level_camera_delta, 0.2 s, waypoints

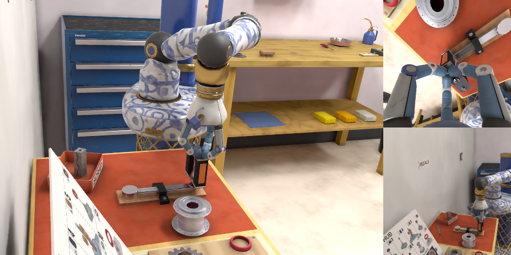R 63 437 865, 0 100 -1, -66 1 75, 4, tips 0 -10 132, 9 6 132, -9 5 132. Base. Camera 555, 3 39 92, 100 -9 0

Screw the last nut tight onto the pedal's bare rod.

R500500500500560500502t500499500i501501500m499501500 B500500500
